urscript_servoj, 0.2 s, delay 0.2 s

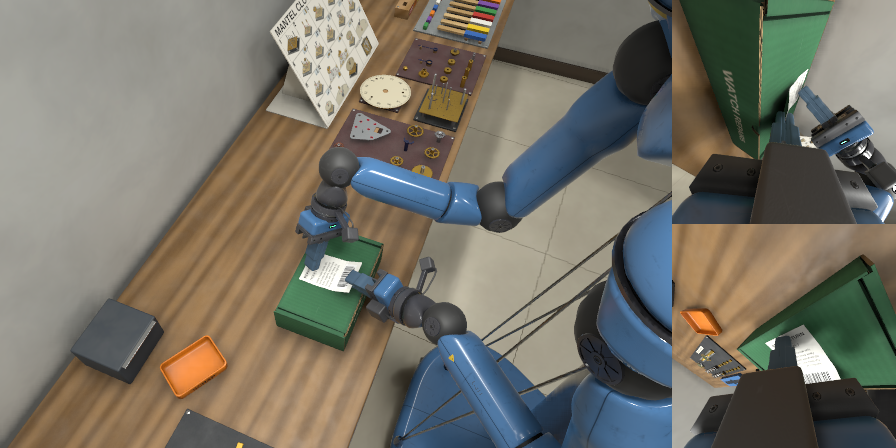R joints -17 15 95 23 -97 51, 518 5 906, 8 42 -90, -47 -78 -41, 0. L joints -41 -24 116 -35 -32 138, 423 12 910, 85 -32 -41, 44 1 90, 0. Torso joints 710. Base. Camera 270 501 1806, 22 -54 -81, -92 -38 1
servoj([-0.2918, 0.2606, 1.6610, 0.3972, -1.6978, 0.8936]) # right
rq_move(255) # right
servoj([-0.7087, -0.4273, 2.0299, -0.6114, -0.5664, 2.4157]) # left
rq_move(254) # left
set_torso([0.710])
set_base([0.000, 0.000, 0.0000])

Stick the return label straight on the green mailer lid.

servoj([-0.2902, 0.2580, 1.6539, 0.3966, -1.6934, 0.8909]) # right
servoj([-0.7070, -0.4267, 2.0305, -0.6052, -0.5663, 2.4107]) # left
rq_move(214) # left
set_base([0.000, 0.000, -0.0001])
